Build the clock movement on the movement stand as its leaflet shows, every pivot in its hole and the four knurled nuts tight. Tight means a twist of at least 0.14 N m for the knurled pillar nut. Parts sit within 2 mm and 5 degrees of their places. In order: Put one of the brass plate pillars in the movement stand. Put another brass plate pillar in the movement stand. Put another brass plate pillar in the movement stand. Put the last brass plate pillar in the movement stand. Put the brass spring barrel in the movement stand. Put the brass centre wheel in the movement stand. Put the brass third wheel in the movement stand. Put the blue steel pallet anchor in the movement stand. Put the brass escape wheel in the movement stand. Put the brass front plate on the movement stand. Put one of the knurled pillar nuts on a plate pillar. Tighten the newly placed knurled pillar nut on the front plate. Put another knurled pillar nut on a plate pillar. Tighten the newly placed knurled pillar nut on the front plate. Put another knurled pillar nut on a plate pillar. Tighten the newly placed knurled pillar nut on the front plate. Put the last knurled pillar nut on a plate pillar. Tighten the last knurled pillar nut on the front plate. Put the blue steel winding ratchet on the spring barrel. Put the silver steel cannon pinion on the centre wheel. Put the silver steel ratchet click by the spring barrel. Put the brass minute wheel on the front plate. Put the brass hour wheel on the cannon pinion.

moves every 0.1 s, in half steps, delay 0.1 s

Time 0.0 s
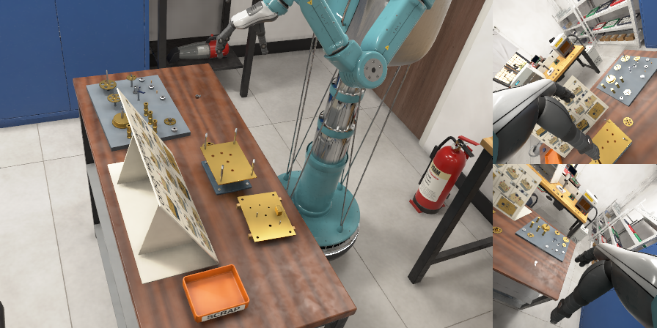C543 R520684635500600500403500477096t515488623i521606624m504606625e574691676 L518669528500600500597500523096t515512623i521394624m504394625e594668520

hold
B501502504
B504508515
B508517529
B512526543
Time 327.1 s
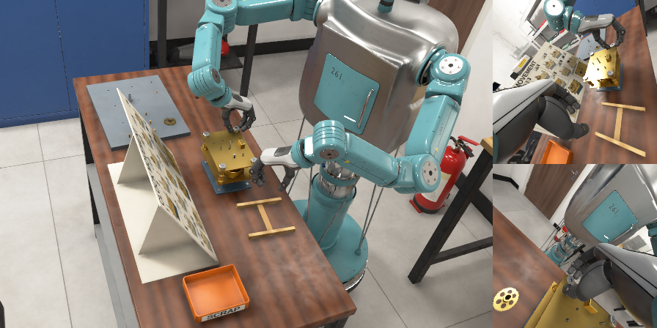C543 R521734531506600502581494558020t515530625i524564625m507564625e504674579 L543719462500600500593500462033t516477624i521429626m504429626e627701463

R498502501502460504500t500503500i500494500m500496500
Rt500500499m500495500
R500500500t500504499i499499500m499500500
Rt501512497i499497499m499498499
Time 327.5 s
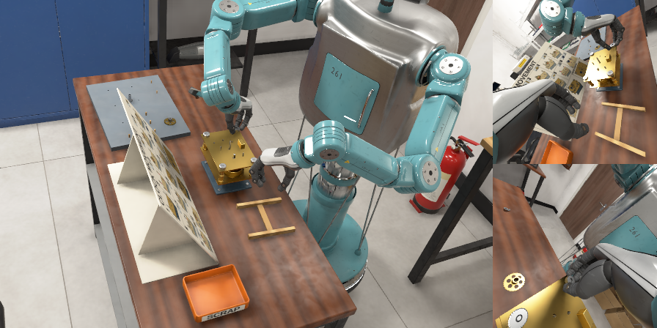C543 R521734531504600504565494576013t515531625i524559626m507560625e506673576 L543719462500600500593500462033t516477624i521429626m504429626e627701463

Rt502519494i498494497m499495497
R498500501500518500500t502520493i498491496m500493496
R498500501500540500500m500493497
R499498503500568500500t501518494i499490497
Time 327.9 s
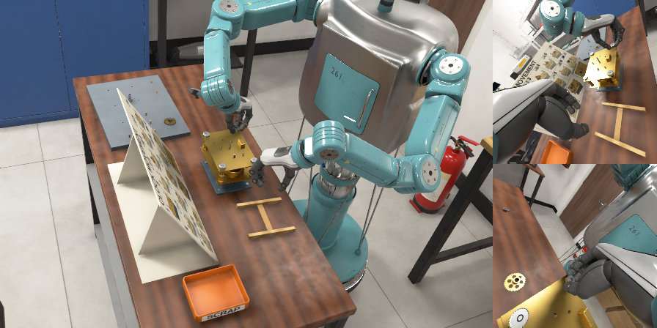C543 R521734531504600503575495566010t515535624i524559625m506560624e505674578 L543719462500600500593500462033t516477624i521429626m504429626e627701463

R499498503500592500500e466500576
R499500503500604500500m500492497
R501500502500608500500e469494604
R501500502500608500500
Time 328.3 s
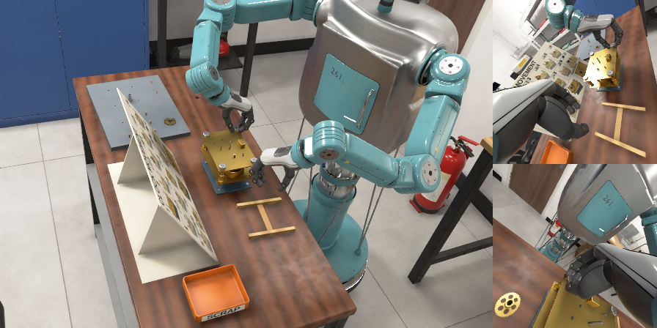C543 R521734531504600501599496510008t513535624i525558625m506560625e498674596 L543719462500600501593500462033t516477624i521429626m504429626e627701463

R501500502497608499500t505517494i497492497
R501500502497606499500e492482601
R501500502500604500500
R501500502500590500500e503456559
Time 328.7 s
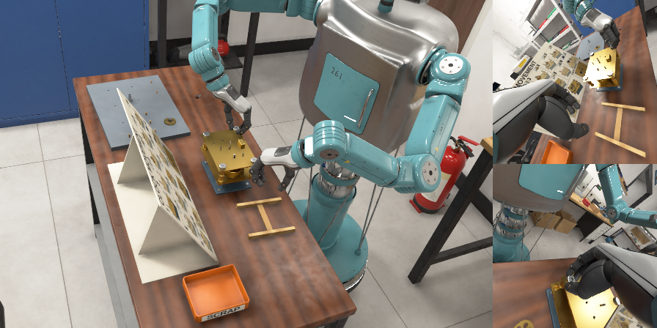C543 R521734532503600497577496437009t513535624i524558625m507560625e496670616 L543719462500600500593500462033t516477624i521429626m504429626e627701463

R500500500499572498500
R500500500499562498500t506517494
R503500501500558500500
R503500501500560500500e502500510
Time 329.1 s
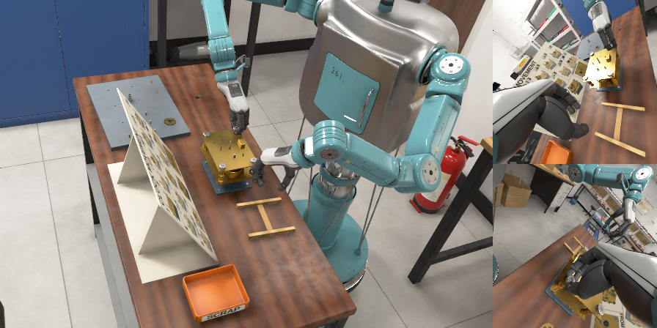C543 R521734532501600496535495406009t514535624i524559625m507560625e496662622 L543719462500600500593500463033t516477624i521429626m504429626e627701463

R503500501499562498500
R502500499499562498500
R502500499502570499500
R502500499502588499500
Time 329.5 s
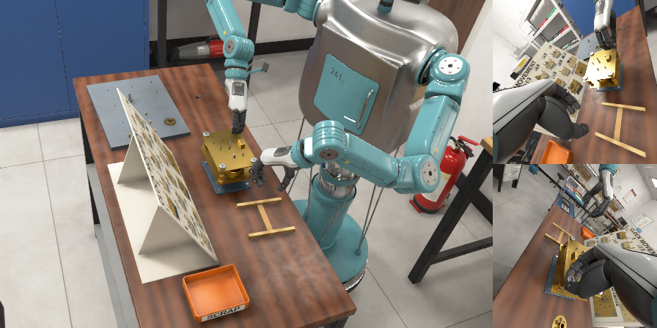C543 R521734532499600496484496401009t515536624i524559625m507560625e496667622 L543719462500600500593500462033t516477624i521429626m504429626e627701463

R502500499500602500500
R501500497498608501500e501524398
R501500497501598502500
R501500497501578502500
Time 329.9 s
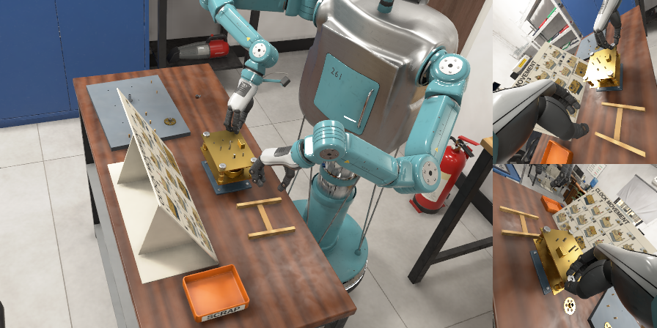C543 R522734532497600496428495431009t515535624i524559625m507560625e496672605 L543719462500600500593500462033t516477624i521429626m504429626e627701463

R501500497501552502500t502509497i499495498m500495498
R499500498503526501500t500501500i500499500m500499500
Rt500499500i500501500m500501500
R500500500t500499500i500502500m500502500
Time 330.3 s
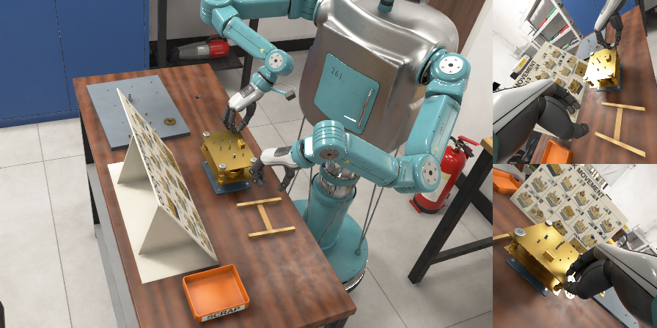C543 R522734531495600498410495457011t514534624i524559625m507560625e498675597 L543719462500600500593500463033t516477624i521429626m504429626e627701463

R500500500500500500500t501499500i500503500m500503500
Rt501498500i500503500m500503500
Rt501497500i500503500m500504500
Ri500503500m500502500
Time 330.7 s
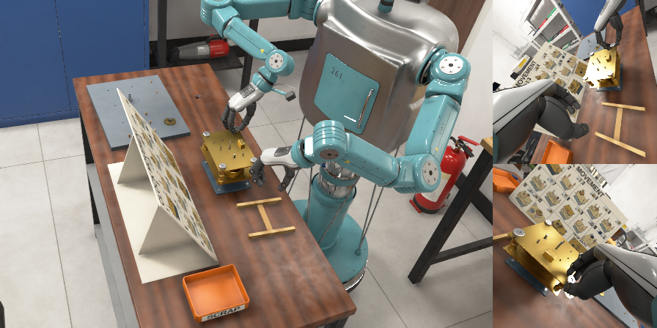C543 R522734531495600498410495457017t515531624i524563625m507564625e498675597 L543719462500600500593500462033t516477624i521429626m504429626e627701463

Rt500498500
hold
R500500500500490500500t500499500
R500500500500470500500e491484532
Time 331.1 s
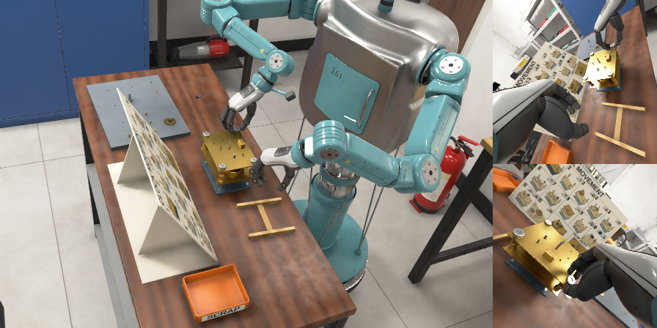C543 R522734531495600498410495456020t515530624i524565625m507565625e498675597 L543719462500600500593500462033t516477624i521429626m504429626e627701463

R499500503500444500500
R499500503502416499500
R499500503502400499500e493478609
R499500503499394498500
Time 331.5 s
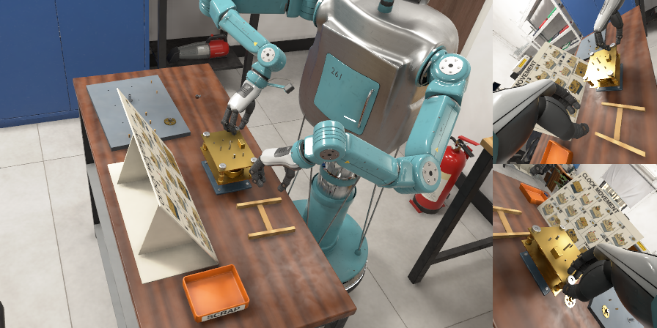C543 R521734531497600497440496420021t515529624i524565625m507565625e496670614 L543719462500600500593500462033t516477624i521429626m504429626e627701463

R499500503499402498500e505468569
R498498501497420499500e506458530
R497498499497434499500
R497500499499440498500
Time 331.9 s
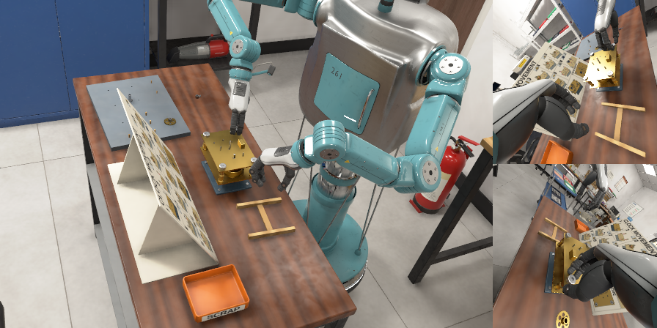C543 R522734532499600496501496400021t515529624i524565625m507565625e496663623 L543719462500600500593500463033t516477624i521429626m504429626e627701463

R495498498499444498500e501484491
R495498498500446500500e498514490
R500502500500446500500
R500502500500446500500
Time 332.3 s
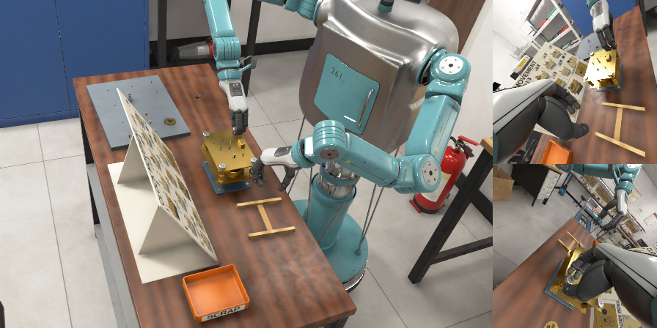C543 R521734532501600496540496409021t515529624i524565625m507565625e496664621 L543719462500600500593500463033t516477624i521429626m504429626e627701463

R500500500500434500500
R499500498500414500500
R501500497500398500500e500528420
R501500497500392500500
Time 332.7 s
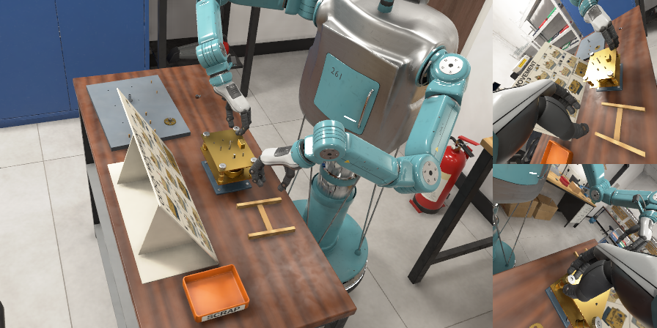C543 R521734532504600497587495451021t515529624i524565625m507565625e496671610 L543719462500600500593500463033t516477624i521429626m504429626e627701463

R501500497500392500500e514512393
R501500497500392500500
R501500497501392502500e531502390
R501502497502390504500
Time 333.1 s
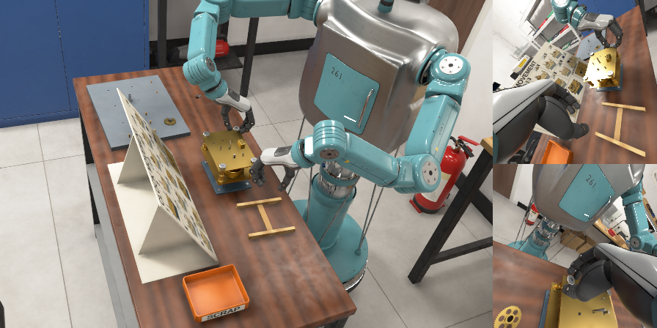C543 R521734531506600500598494517021t515529624i524565625m507565625e500673589 L543719462500600500593500463033t516477624i521429626m504429626e627701463

R499500498502402504500t500505500i499494500m500495500
R499500498502424504500e529492438
R497500499501452502500t500505500i500494500m500495500
R498500501501478502500t500501500i500499500m500499500
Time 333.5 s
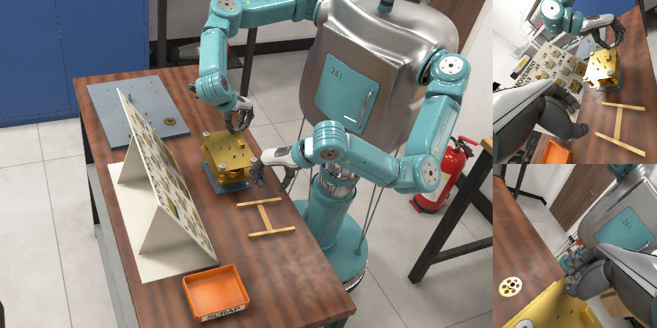C543 R521734531504600503569495572014t515532625i524561626m507561625e506672576 L543719462500600500593500462033t516477624i521429626m504429626e627701463

Rt500507498i499496499m500498499
Rt501514495i498492497m499495497
Rt502518493i498490496m499492496
R500500500501512502500t502517494
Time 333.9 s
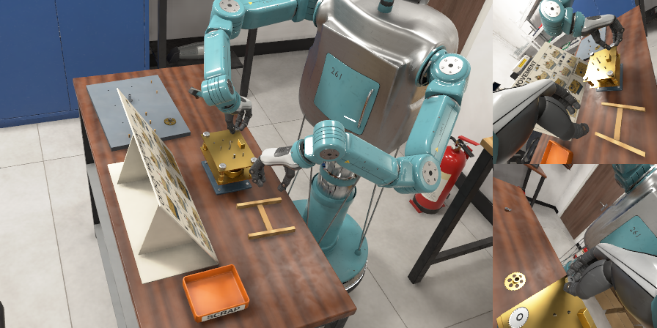C543 R521734531504600504565495576011t515534624i523560626m506560625e506672575 L543719462500600500593500462033t516477624i521429626m504429626e627701463

R500500500500532500500t502517494i499490496m500492497
R499500503500560500500e478502541
R499500503500586500500
R499500503500602500500e465498588
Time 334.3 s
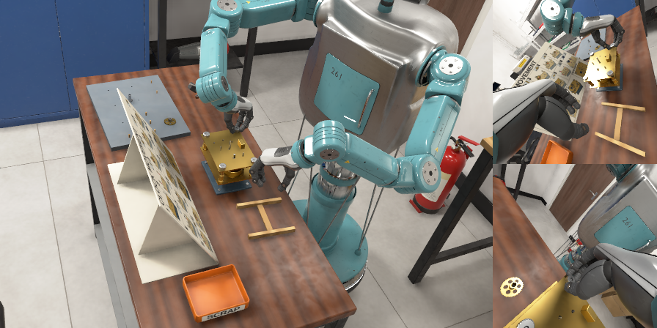C543 R521734531504600502590495544010t514534624i525559625m506559625e502673583 L543719462500600501593500462033t516477624i521429626m504429626e627701463

R499500503499608498500
R499500503499610498500
R499500503500610500500e481488612
R500500504500608500500
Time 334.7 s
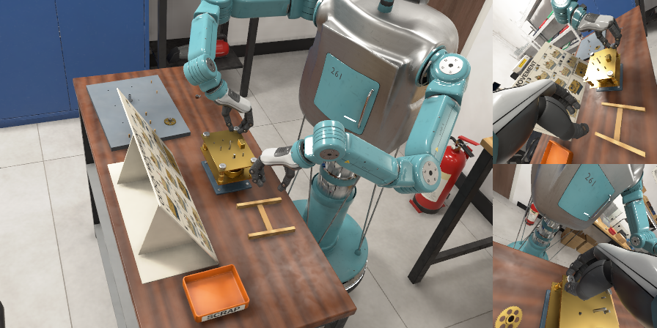C543 R521734531504600499597495477010t514534624i525559625m506559625e496672605 L543719462500600501593500462033t516477624i521429626m504429626e627701463

R500500504498606501500e497470592
R501500502498596501500t504517494e502458568
R501500502497576499500e504454542
R501500502497560499500
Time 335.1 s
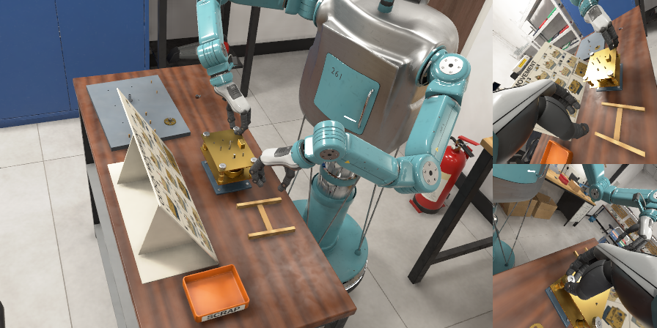C543 R521734531502600497557496418010t515535624i525559625m506559625e496664619 L543719462500600500593500462033t516477624i521429626m504429626e627701463

R501500502499556498500e504472516
R503500501499556498500
R503500503500556500500
R503500501500556500500
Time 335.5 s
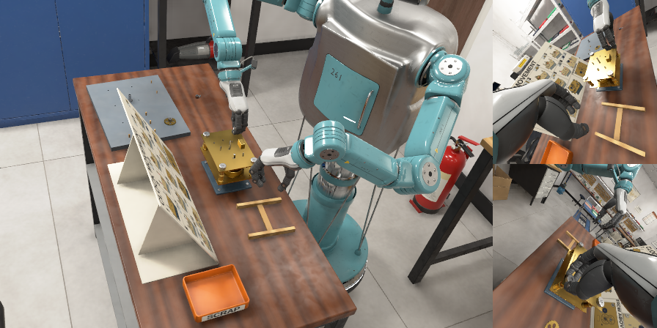C543 R521734532501600495520495402009t516535624i525559625m506559625e497660622 L543719462500600500593500462033t516477624i521429626m504429626e627701463

R502500499500558500500
R502500499500570500500
R504500498500588500500i497489497
R504500498500602500500
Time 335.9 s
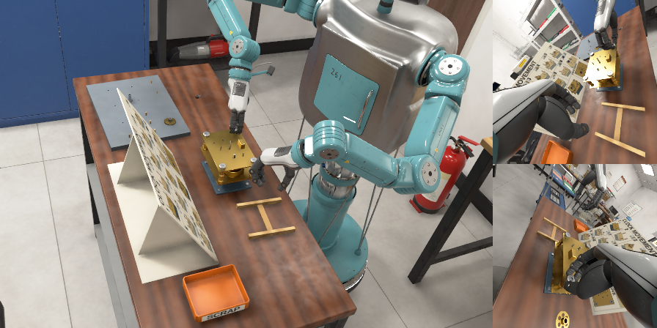C543 R521734532498600496464496407009t516535624i525559625m506559625e496667618 L543719462500600500593500463033t516477624i521429626m504429626e627701463

R501500497500608500500e502522395
R501500497500596500500
R501500497501574502500t501515495i498490496m500494497
R502500499501546502500t500508498i499495499m500497499
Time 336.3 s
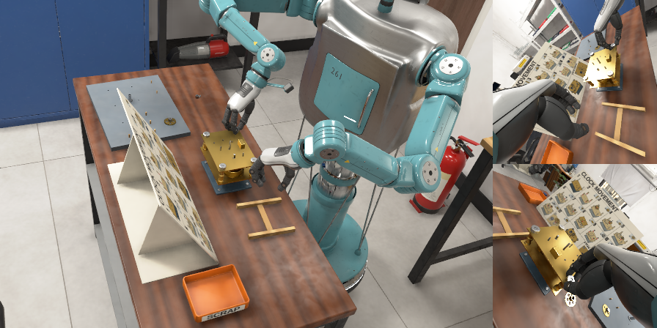C543 R521734532496600497417495445009t516535624i524559626m506558625e497672599 L543719462500600500593500462033t516477624i521429626m504429626e627701463

R500500500501520502500t500501500i500501500m500501500
R500500500t501500500m500501500
R500500500502502499500t501499500i500502500m500502500
Rt501499500i500502500m500502500
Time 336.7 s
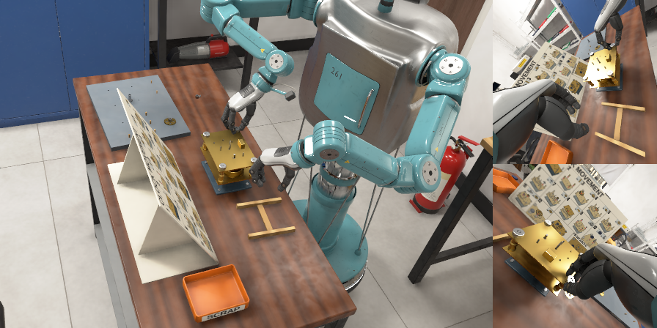C543 R521734531495600497410494457013t516533624i525561626m506560625e498672596 L543719462500600500593500462033t516477624i521429626m504429626e627701463

Rt500497500i500503500m500503500
Rt500497499i500503500
Rt500498499
Rt500499500i500502500m500501500
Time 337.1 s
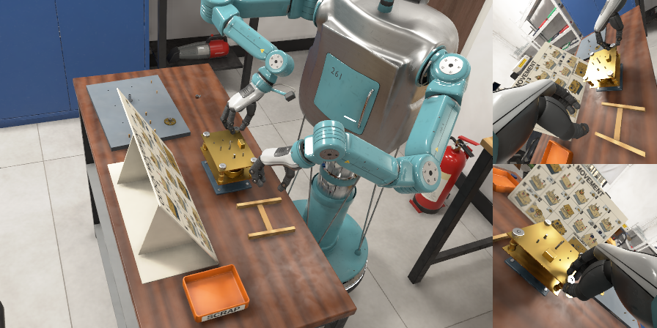C543 R521734531495600498410495457019t516530624i525564626m506563625e498673596 L543719462500600500593500462033t516477624i521429626m504429626e627701463

Rm500501500
R500500500500486500500t499499500m500501500
R500500500500464500500t499500500m500501500e492486538
R499500503500436500500
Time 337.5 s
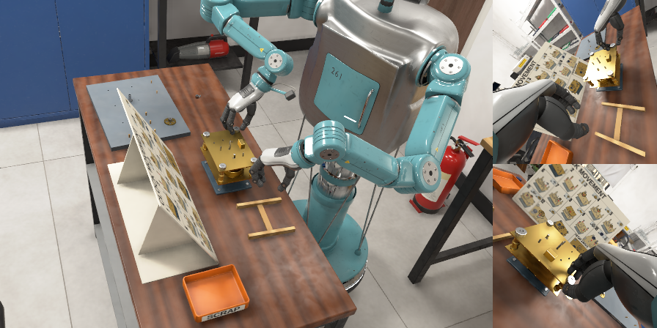C543 R521734531496600498415495447021t516529624i525565626m506564625e497671599 L543719462500600500593500462033t516477624i521429626m504429626e627701463

R499500503500412500500i499499499
R499500503500398500500e496480606
R499500503499394498500
R498498501499406498500e505458559
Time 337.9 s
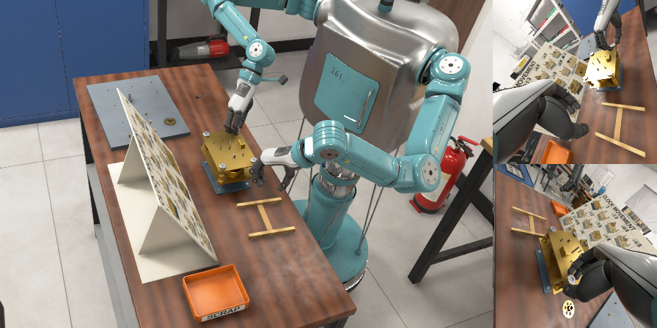C543 R522735532498600496477496403020t515529624i524564625m506565625e496667619 L543719462500600500593500462033t516477624i521429626m504429626e627701463

R497498499497426499500
R497498499499442498500
R498500501499446498500
R496498500500448500500
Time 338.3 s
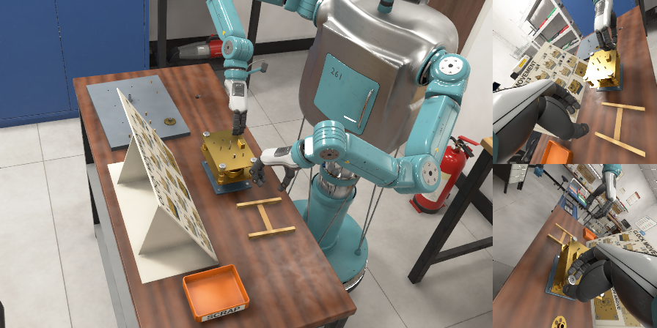C543 R521734532501600496517496401020t515529624i524564625m506565625e497659621 L543719462500600500593500462033t516477624i521429626m504429626e627701463

R495498498498450501500e499506492
R498500496500450500500e495538498
R500502500500450500500e494556496
R500500500500444500500e495558489
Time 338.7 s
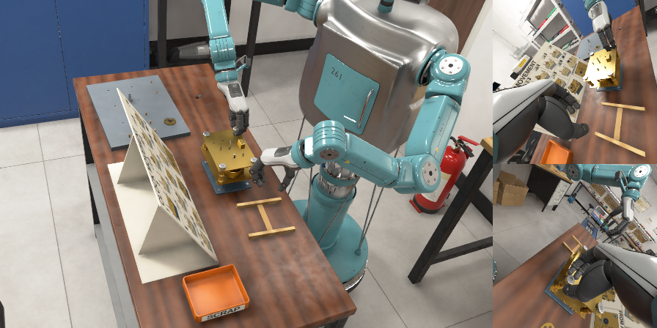C543 R521734532502600496555495416020t515529624i524564625m506565625e496664620 L543719462500600500593500463033t516477624i521429626m504429626e627701463

R500502500502424499500
R499500498500404500500
R501500497500394500500
R501500497500390500500
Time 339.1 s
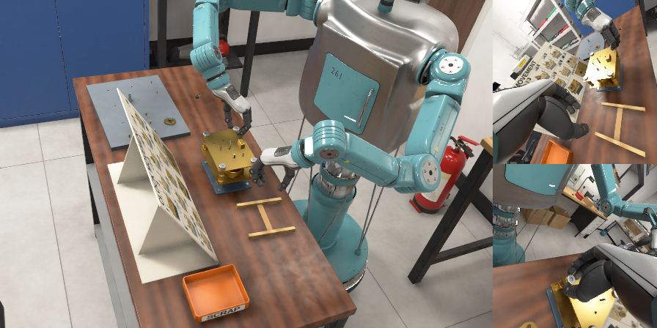C543 R521734531504600498592495461020t515529624i524564625m506565625e496673608 L543719462500600500593500463033t516477624i521429626m504429626e627701463

R501500497500390500500e519508388
R499500498500392500500
R499502498501392502500t500499500e534488393
R499502498502396504500t500502500i500498500m500497500
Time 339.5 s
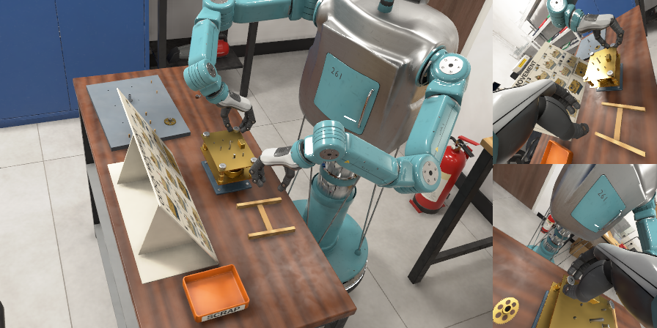C543 R521734531507600501592494538020t516530624i524564625m506565625e501674586 L543719462500600500593500463033t516477624i521429626m504429626e627701463

R498500496502416504500t499503500i500497500m500496500
R499500498502440504500m500496500e523490456
R498502501502468504500t500503500i500497500m500496500
R498500501t500503500i500497500m500496500
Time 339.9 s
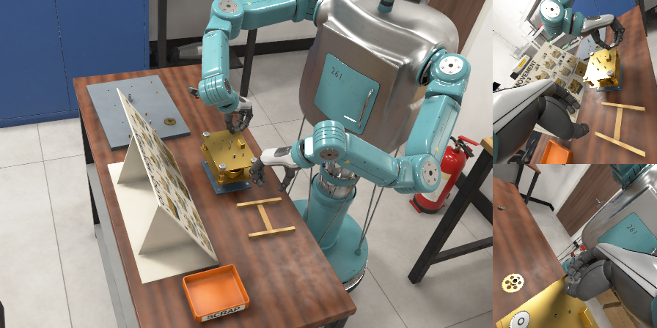C543 R521734531504600504565494576014t515532624i524561625m506560625e506673575 L543719462500600500593500462033t516477624i521429626m504429626e627701463

R500500500499498503500t500498500i500496500m500501500
Rt501500500i500501500m500499500
Rt501508498i499498499m500496498
R497500499500506500500t501511497i499497499m500494498
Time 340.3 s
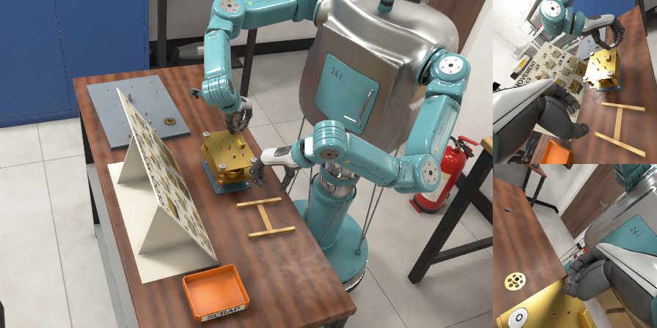C543 R521734531503600503565495576012t516533624i523560625m506560625e506672576 L543719462500600500593500462033t516477624i521429626m504429626e627701463

R498500501500524500500t500508498m500496498
R498500501500548500500t500508498i500496499m500495498
R497500503500576500500t501509497i499495498m500494497e473502554
R499500503500598500500t502510497i499495498
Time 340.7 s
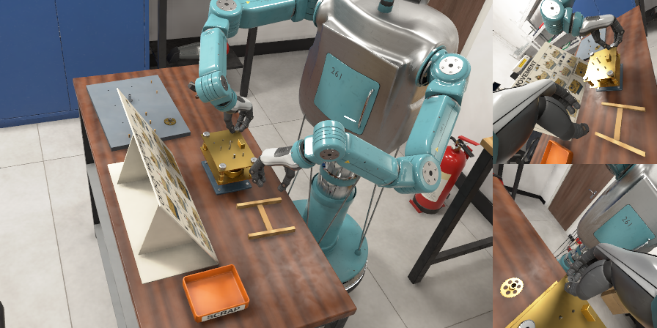C543 R521734531504600502586495551010t514534624i524560625m506559625e503673582 L543719462500600500593500462033t516477624i521429626m504429626e627701463

R499500503500606500500t502512496i499494498m500493497e465500594
R499500503499608498500t503513496m499492497
R499500503499610498500t503515495i499493498e478490609
R499500503499610498500
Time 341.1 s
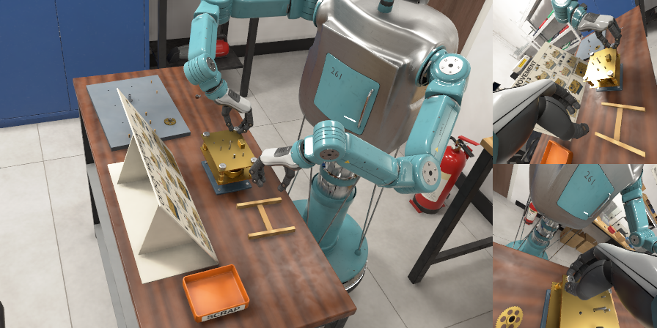C543 R521734531504600499594496465009t515535623i524560625m506558625e497673603 L543719462500600501593500462033t516477624i521429626m504429626e627701463

R500500504500606500500
R501500502498600501500i498492497e500466578
R501500502497584499500e503454550
R501500502497568499500
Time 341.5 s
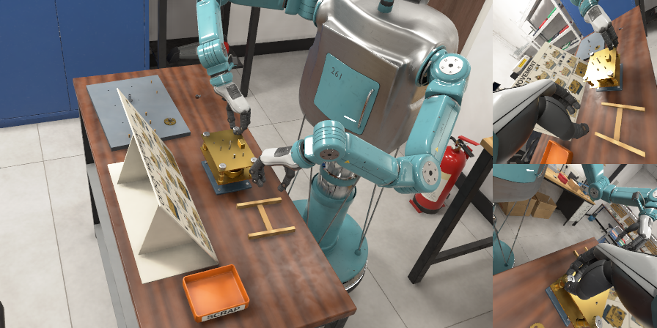C543 R521734532502600496552496415008t515535623i524560625m505558625e496666619 L543719462500600500593500462033t516477624i521429626m504429626e627701463

R501500502500558500500
R503500501500554500500e504480509
R503500501499556498500
R503500501499560498500
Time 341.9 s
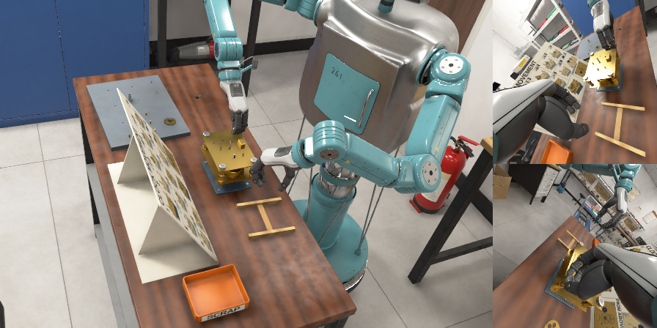C543 R521734532500600495519495402008t515535623i524560625m505558625e497661622 L543719462500600500593500463033t516477624i521429626m504429626e627701463

R502500499500560500500
R502502499500570500500
R502502499500588500500
R501500497500600500500
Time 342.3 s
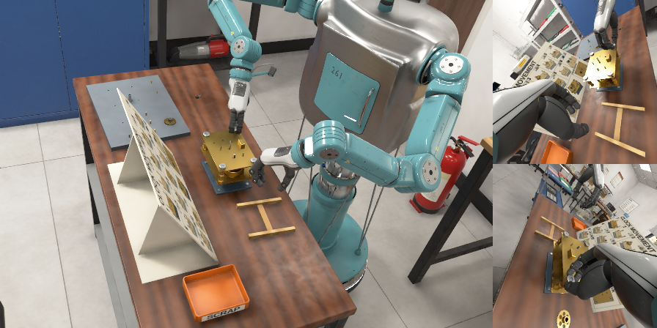C543 R521734532498600496459496409008t515535623i524560625m505558625e496668619 L543719462500600500593500462033t516477624i521429626m504429626e627701463

R501500497500606500500e501526398
R501500497500600500500
R501500497501580502500
R501500497501552502500t501508498i499496499m500496499e511508437
